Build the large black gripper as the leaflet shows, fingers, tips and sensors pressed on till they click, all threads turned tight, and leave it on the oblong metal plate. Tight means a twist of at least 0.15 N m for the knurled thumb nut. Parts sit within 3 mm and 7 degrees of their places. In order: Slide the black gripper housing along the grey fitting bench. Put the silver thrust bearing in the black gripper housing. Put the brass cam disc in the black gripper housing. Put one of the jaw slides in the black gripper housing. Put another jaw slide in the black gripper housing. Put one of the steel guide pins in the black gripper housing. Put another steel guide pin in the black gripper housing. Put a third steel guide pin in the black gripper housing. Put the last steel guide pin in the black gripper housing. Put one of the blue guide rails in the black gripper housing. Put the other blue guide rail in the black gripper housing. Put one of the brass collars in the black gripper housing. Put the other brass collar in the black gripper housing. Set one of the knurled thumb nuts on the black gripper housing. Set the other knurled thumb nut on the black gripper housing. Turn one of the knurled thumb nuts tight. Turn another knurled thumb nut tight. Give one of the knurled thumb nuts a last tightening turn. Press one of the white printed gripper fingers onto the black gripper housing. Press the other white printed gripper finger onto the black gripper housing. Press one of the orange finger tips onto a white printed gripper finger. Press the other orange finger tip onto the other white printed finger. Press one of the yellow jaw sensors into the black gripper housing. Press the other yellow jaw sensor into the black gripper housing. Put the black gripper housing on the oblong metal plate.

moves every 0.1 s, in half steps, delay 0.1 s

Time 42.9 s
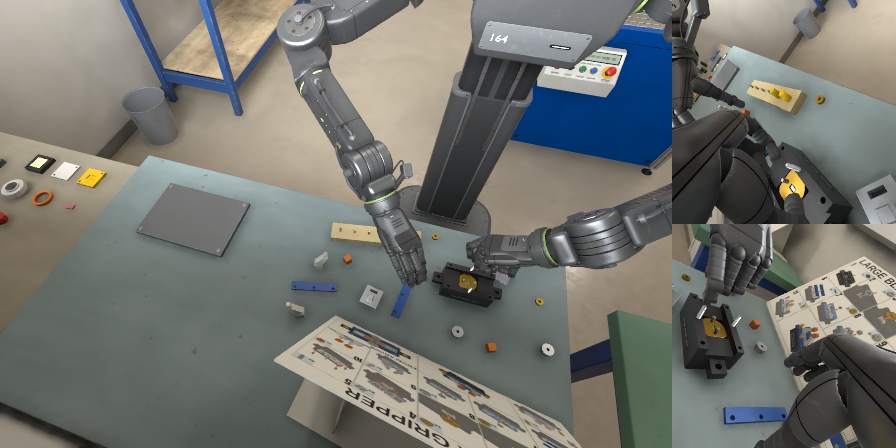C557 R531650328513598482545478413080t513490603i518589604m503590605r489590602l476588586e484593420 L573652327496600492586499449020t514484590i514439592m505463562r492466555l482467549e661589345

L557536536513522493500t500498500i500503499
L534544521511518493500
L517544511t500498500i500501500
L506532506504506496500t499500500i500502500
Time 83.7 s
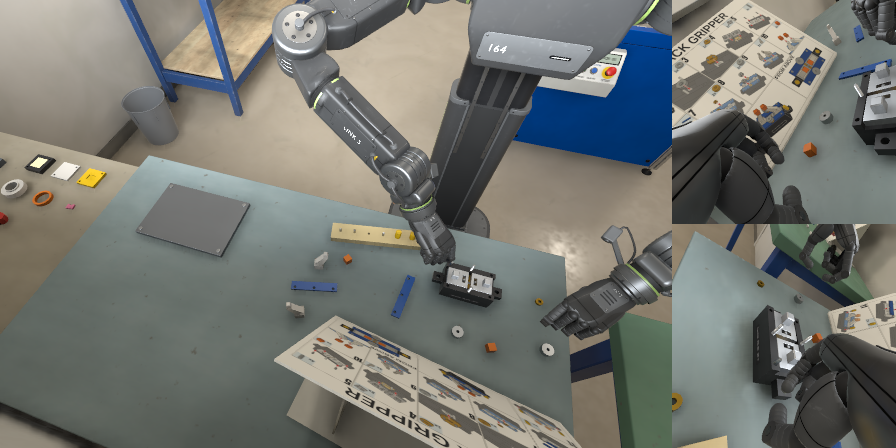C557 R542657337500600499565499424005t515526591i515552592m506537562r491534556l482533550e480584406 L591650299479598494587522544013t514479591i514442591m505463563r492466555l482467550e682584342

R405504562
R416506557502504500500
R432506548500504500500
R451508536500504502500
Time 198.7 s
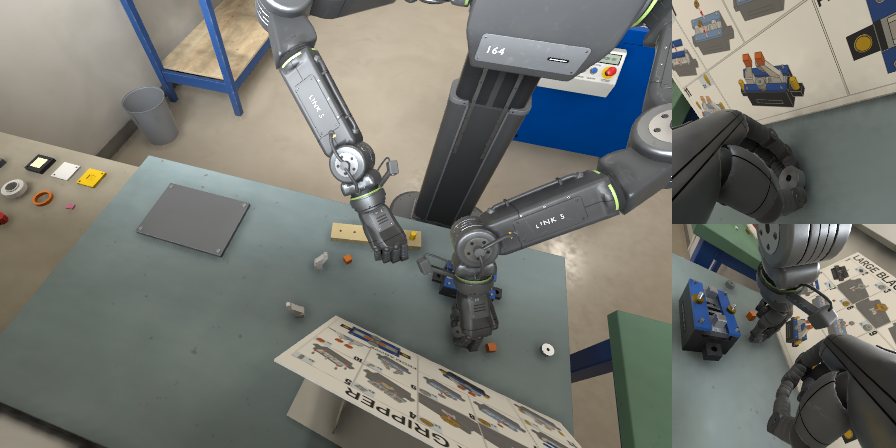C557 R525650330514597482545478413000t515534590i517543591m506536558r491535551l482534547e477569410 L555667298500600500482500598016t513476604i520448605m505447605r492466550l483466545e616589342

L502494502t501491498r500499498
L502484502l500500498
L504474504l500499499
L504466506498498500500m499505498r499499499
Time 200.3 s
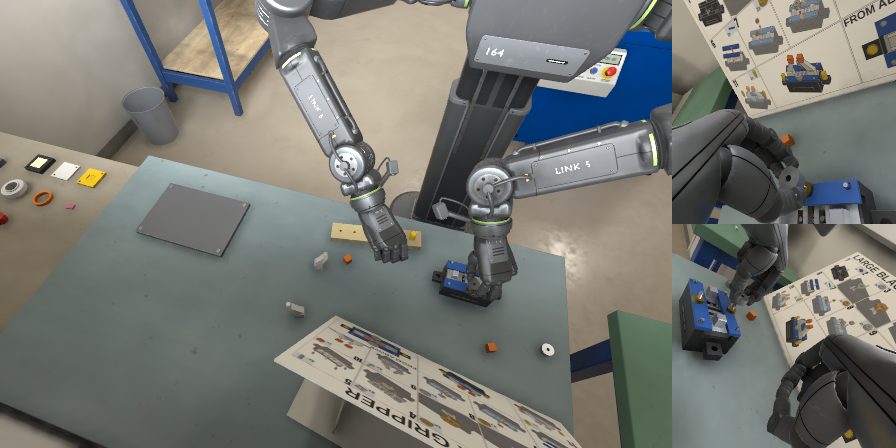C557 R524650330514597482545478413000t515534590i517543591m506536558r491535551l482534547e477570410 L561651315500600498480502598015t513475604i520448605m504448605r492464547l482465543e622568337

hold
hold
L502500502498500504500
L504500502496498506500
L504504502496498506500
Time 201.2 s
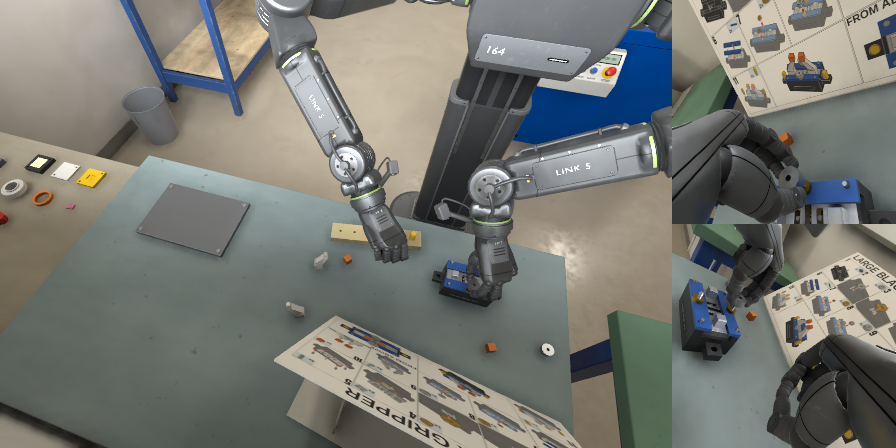C557 R525650330514597482545478413000t515534590i517543591m506536558r491535551l482534547e477570410 L561652315498600496479503598015t513475604i520448605m504448605r492464547l482465543e623570337

L502506502
hold
hold
hold
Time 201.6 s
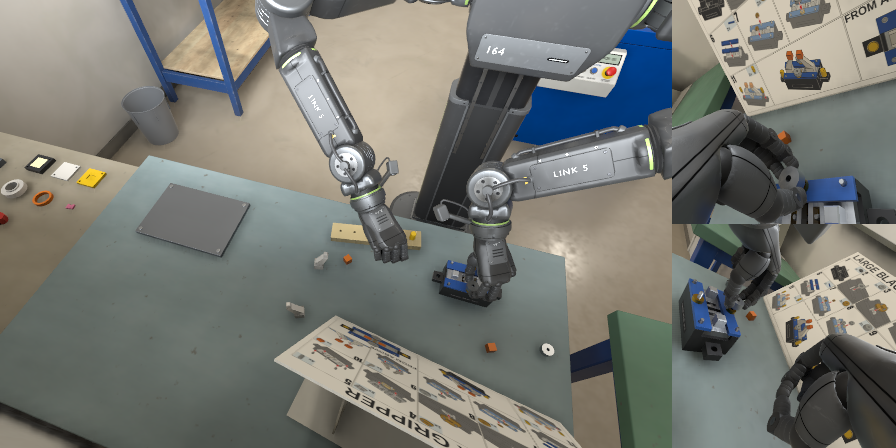C557 R525650330514597482545478413000t515534590i517543591m506536558r491535551l482534547e477570410 L561653315498600496479503598015t513476604i519448605m504448605r492464547l482465543e622570337

Lt500492498i500504499m500503499
Lt500497500i500501500m500501500
Lt500501500i500499500m500499500
Lt500501500i500499500m500499500
Lt500502500i500498500m500498500
Lt500502500i500497500m500497500
Lt500505500i500494500m500494500r500501501l500501501
Lt500504500i500494500r500502503l500500502
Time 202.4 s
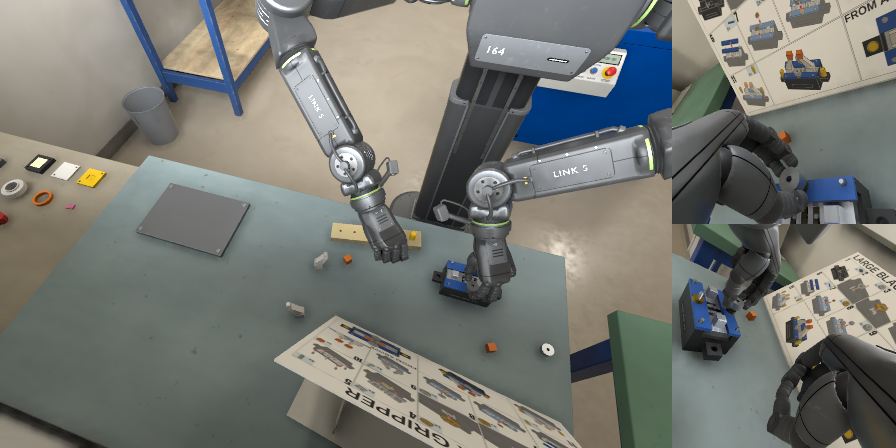C557 R524650330514597482545478413000t515534590i517543591m506536558r491535551l482534547e477570410 L561653315498600496479503598023t512479604i520444605m504444605r492464547l482465543e622570337

Lm501496500r500501505l500501503
hold
L504496502r500500502l501502504
L504482502r500500502
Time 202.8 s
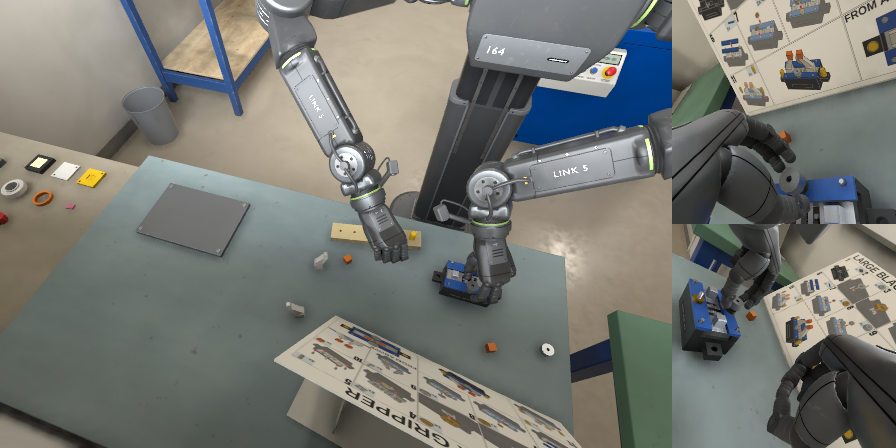C557 R525650330514597482545478413000t515534590i517543591m506536558r491535551l482534547e477570410 L561653315498600496479503598030t512482604i520439605m505440605r492466552l482466547e622570337

L506466500500502500500
L517460491500508500500r500500502l500500502
L534464475500514500500r500500502
L561480455500522500500e569474485
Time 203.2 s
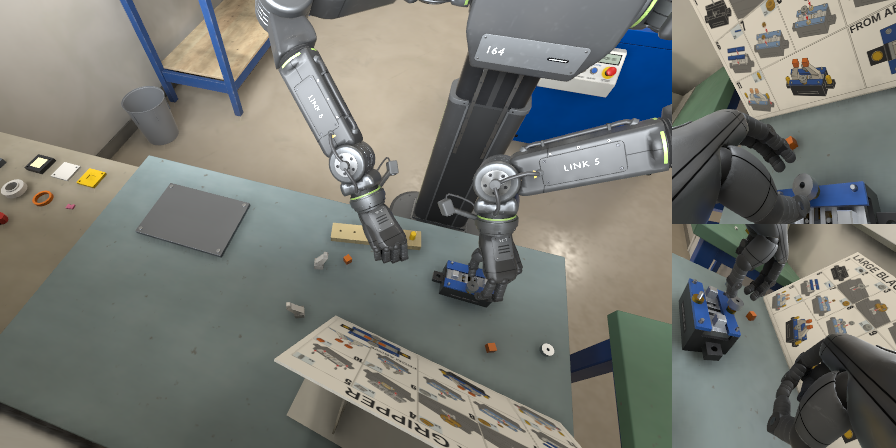C557 R524650330514597482545478413000t515534590i517543591m506536558r491535551l482534547e477570410 L564648314497600496483503598030t512482604i520439605m505440605r492466554l482467550e627566336

L583494437502528498500t500501500i500499500m500499500r500500501e587474485
L600508426502530498500e603486486
L606514423502532498500m500499500e621514488
L606522423502534498500e628540494
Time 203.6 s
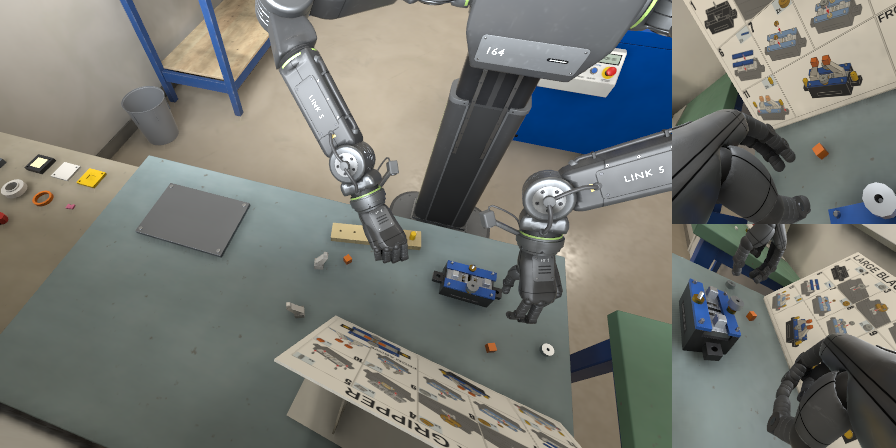C557 R525650330514597482545478413000t515534590i517543591m506536558r491535551l482534547e477570410 L578648302498600498500502600032t512483604i520439605m505439605r492466555l482467550e643564333

L601530428502534498500e614544501
L585538439500534498500e587542505
L566542453500532498500e567542507
L544542470500532498500e545538508
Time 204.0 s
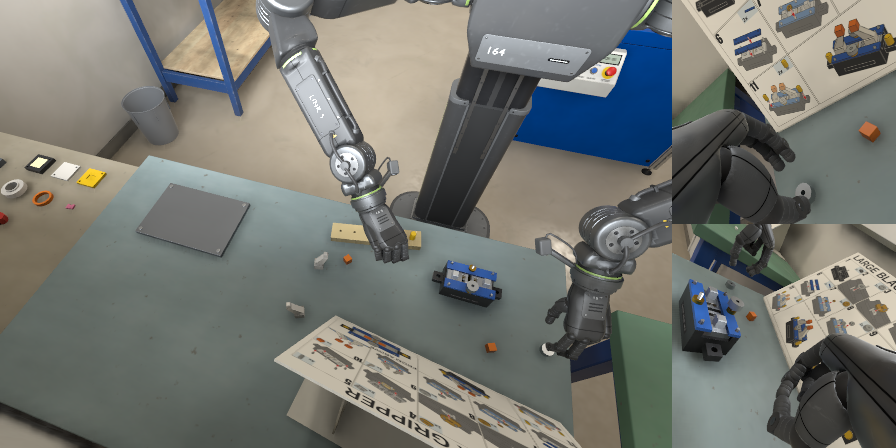C557 R525650330514597482545478413000t515534590i517543591m506536558r491535551l482534547e477570410 L593654291499600499520501598032t512483604i520438605m505439605r492466555l482467550e660571334

L527536482500530498500
L513524493500522500500
L506514500500512500500
L502504502
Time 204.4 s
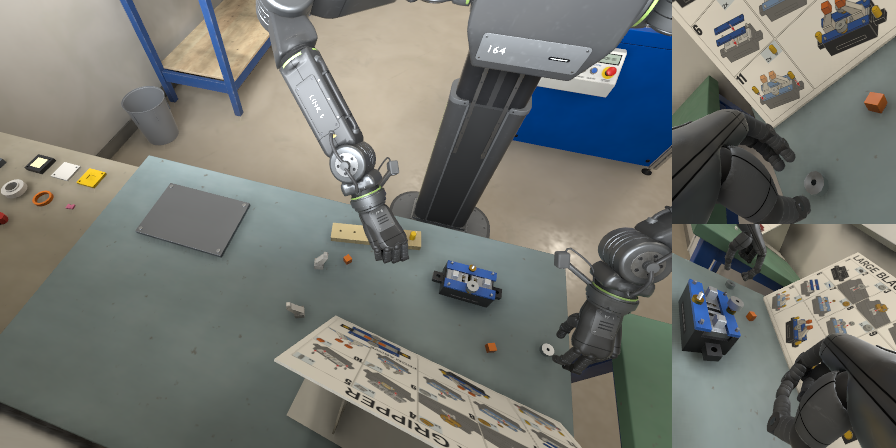C557 R525650330514597482545478413000t515534590i517543591m506536558r491535551l482534547e477570410 L596659289500600500533500594032t512483604i520438605m505439605r492466555l482467550e664574335

hold
hold
L494510504
L488522505
L488532505
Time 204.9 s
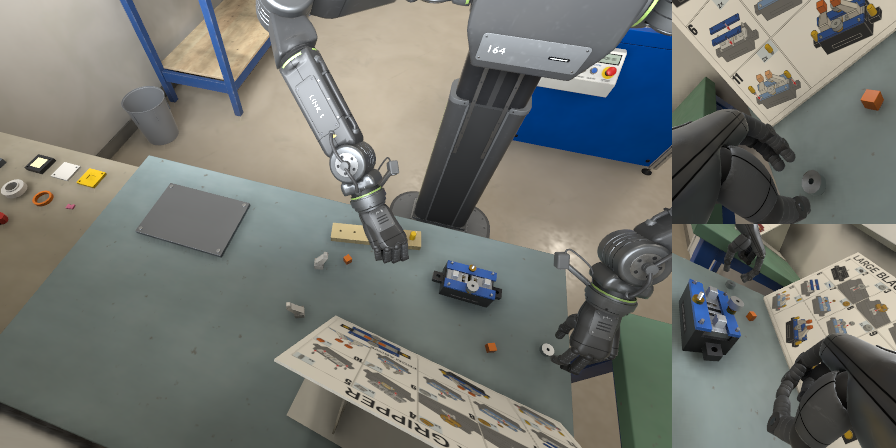C557 R525650330514597482545478413000t515534590i517543591m506536558r491535551l482534547e477570410 L596661289500600500534500594032t512483604i520438605m505439605r492466555l482467550e663576335

L494534504
L500526502
L502518504
L500508502
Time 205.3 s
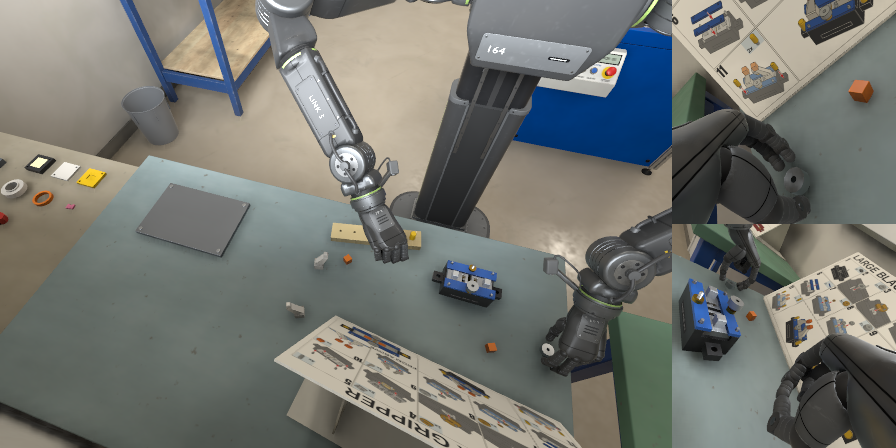C557 R525650330514597482545478413000t515534590i517543591m506536558r491535551l482534547e477570410 L595666289500600500534500594032t512483604i520438605m505439605r492466555l482467550e661579335

hold
L500500502
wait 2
Lt500495500i500506500m500505500
hold
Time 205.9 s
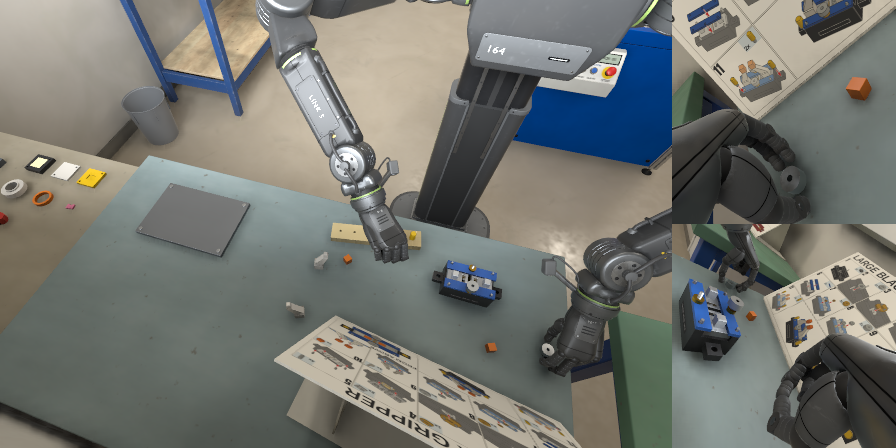C557 R525650330514597482545478413000t515534590i517543591m506536558r491535551l482534547e477570410 L595667289500600500534500594032t512483604i520439605m505439605r492466555l482467550e661580335

Lt500495500i500506500m500505500
Lt500496500i500506500m500505500
Lt500496500i500506500m500505500
Lt500496500i500506500m500505500
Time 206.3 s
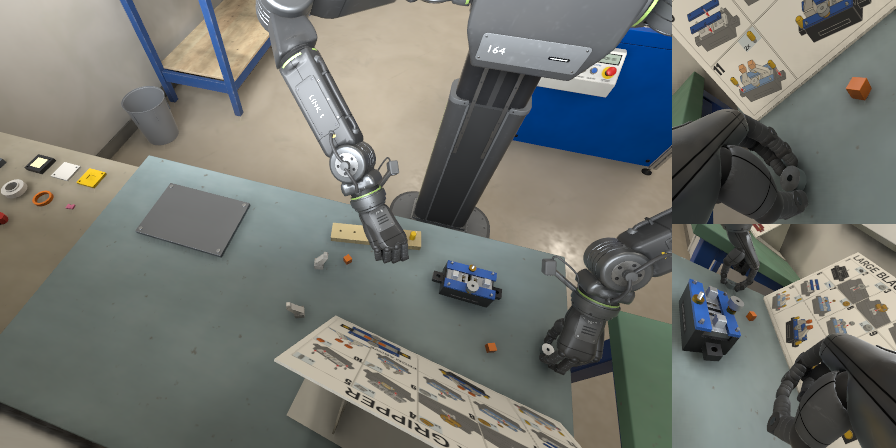C557 R525650330514597482545478413000t515534590i517543591m506536558r491535551l482534547e477570410 L595667289500600500534500594019t512477604i520446606m505445605r492466555l482467550e661580335

Lt500501500i500501499m500505500
Lt501498499i499503499m500501499
Lt501492498i499505499m500502499l500500499
Lt501486496i499506498m500503498r500500497l500500498
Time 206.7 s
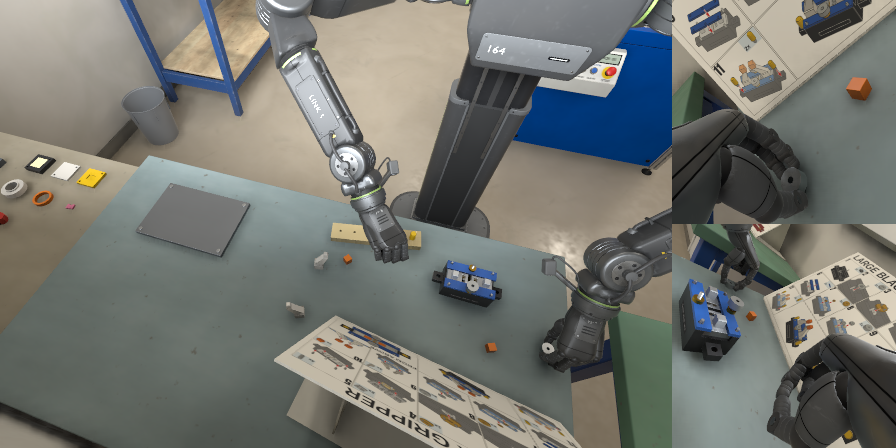C557 R525650330514597482545478413000t515534590i517543591m506536558r491535551l482534547e477570410 L595667289500600500534500594017t512478605i520448606m506448605r492466555l482467550e661580335

Lt501489498m500503499l501500498
Lt501491498l501500498
Lr500500498l501499498
Li499505499r500500498l500500498
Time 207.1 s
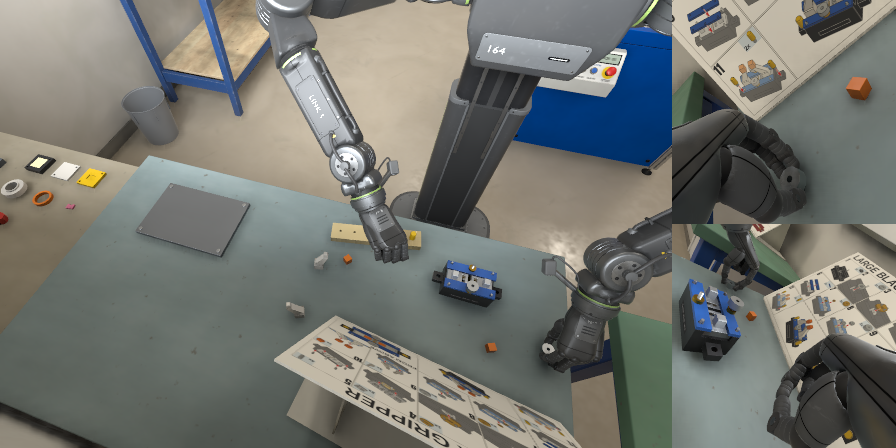C557 R525650330514597482545478413000t515534590i517543591m506536558r491535551l482534547e477570410 L595667289500600500534500594015t512476604i520449605m506448605r492466552l483467548e661580335

hold
Lr500500498l500500498
L502496502
L502488502500496500500
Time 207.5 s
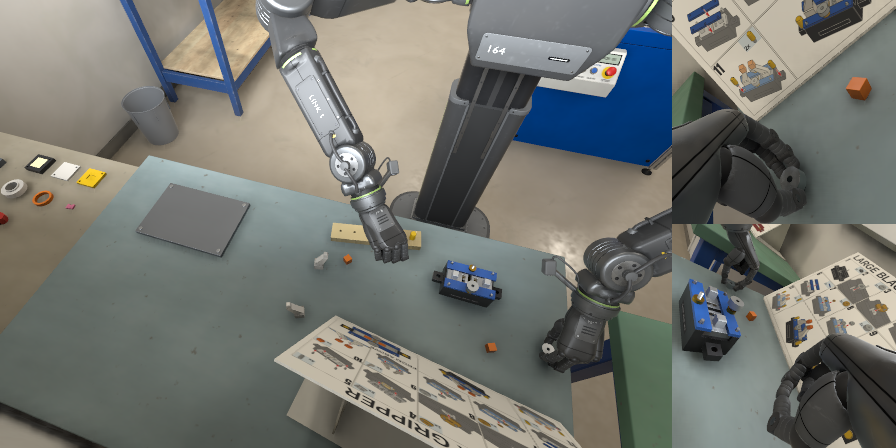C557 R525650330514597482545478413000t515534590i517543591m506536558r491535551l482534547e477570410 L595667289500600500534500594015t512476604i520448606m506448605r492466550l482467545e661580335

L500478504500492500500i499506498r500499498l500499499
L496468506500486500500
L493460513500480500500
L484452523500476500500e490474497
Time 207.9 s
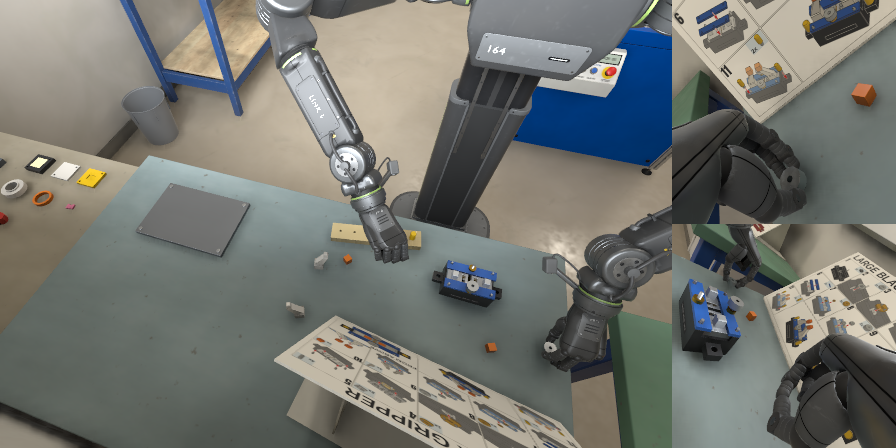C557 R525650330514597482545478413000t515534590i517543591m506536558r491535551l482534547e477570410 L594663290500600500529500596015t512476604i520449606m506448605r492465548l482466544e661578334

L473446538500476500500e482472495
L457446560498476500500e463474493
L442448577498476500500t502489497i499506498m499505498r500499499l500499499e447480492
L431458592500474500500t502488497i499507498e433488493
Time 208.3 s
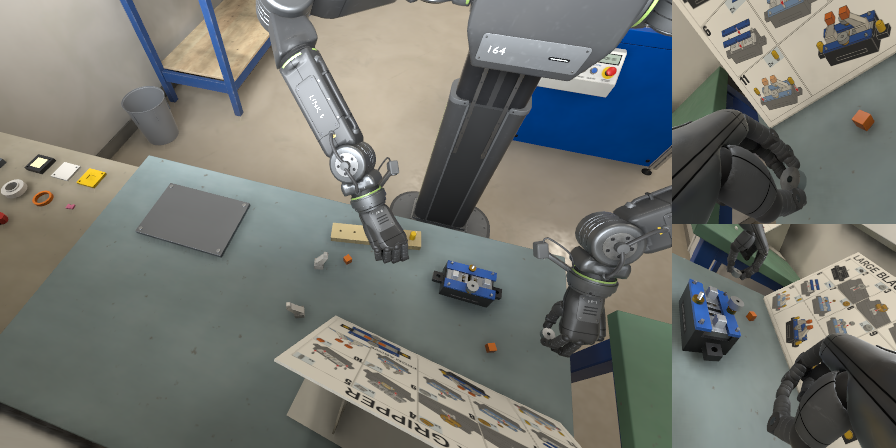C557 R525650330514597482545478413000t515534590i517543591m506536558r491535551l482534547e477570410 L589654296499600499514501599015t512476604i520449606m506448605r492465548l482466544e657573334

L424466600500474500500t502487497e411484497
L420478605500476500500e390468501
L424488602500476498500e370454510
L433496592500476498500e373460518
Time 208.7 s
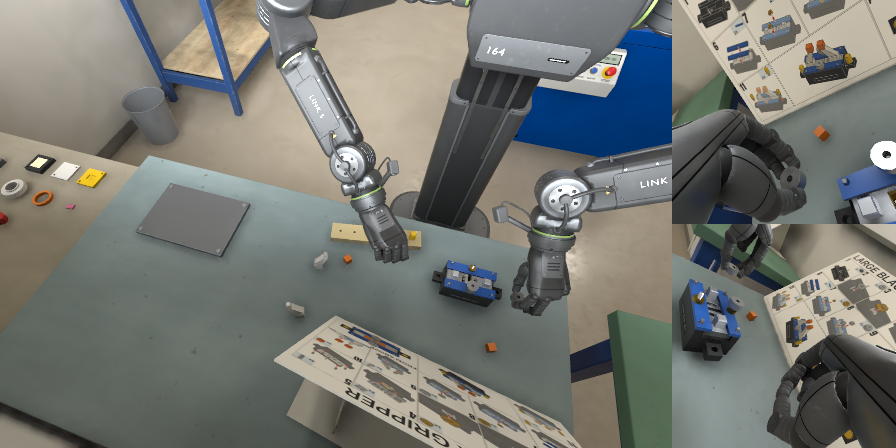C557 R525650330514597482545478413000t515534590i517543591m506536558r491535551l482534547e477570410 L576649313499600499500501600015t512476605i521449606m505448605r492464547l482465543e641569333

L446500577500474498500e389470523
L460506557500474500500e408478525
L473510540500476500500e424486524
L486508523500484500500
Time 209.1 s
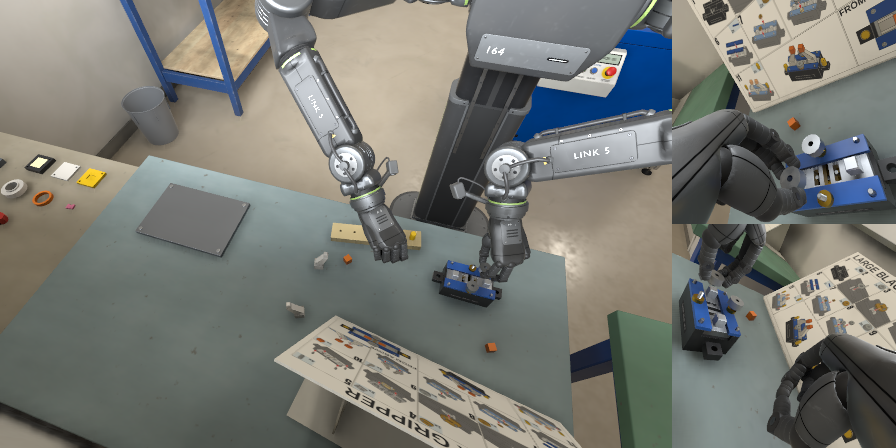C557 R524650330514597482545478413000t515534590i517543591m506536558r491535551l482534547e477570410 L567650325500600498485502599014t512476605i521449606m505448605r492464547l482465543e624564337

hold
hold
hold
hold
